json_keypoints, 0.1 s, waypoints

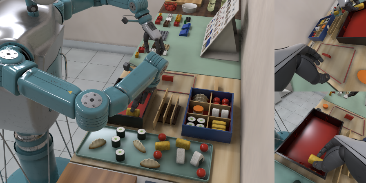R 471 -103 864, -42 -32 -85, 20 88 -43, 7, tips 15 31 125, 16 62 126, 6 44 69. L 529 259 911, 0 0 -100, -77 64 0, 40, tips 15 -20 124, 21 -74 125, 4 -74 125. Base. Camera 550 -1079 1590, -6 83 -55, 100 6 -1
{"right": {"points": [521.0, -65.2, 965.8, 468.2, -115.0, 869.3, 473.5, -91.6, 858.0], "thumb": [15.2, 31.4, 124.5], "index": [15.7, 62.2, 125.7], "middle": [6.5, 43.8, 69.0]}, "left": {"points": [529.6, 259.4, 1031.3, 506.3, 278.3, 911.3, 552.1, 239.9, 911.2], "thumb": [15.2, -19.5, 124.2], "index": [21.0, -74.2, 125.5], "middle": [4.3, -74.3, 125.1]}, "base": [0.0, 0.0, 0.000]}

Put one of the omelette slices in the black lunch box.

{"right": {"points": [520.9, -67.3, 947.4, 469.0, -113.8, 849.2, 473.0, -96.2, 840.7], "thumb": [15.8, 35.8, 123.6], "index": [16.1, 57.9, 124.7], "middle": [6.4, 43.7, 69.1]}, "left": {"points": [529.6, 259.4, 1031.3, 506.2, 278.2, 911.3, 552.2, 240.0, 911.2], "thumb": [15.3, -18.5, 124.3], "index": [21.0, -74.1, 125.5], "middle": [4.2, -73.7, 125.0]}, "base": [-0.1, -0.1, 0.000]}
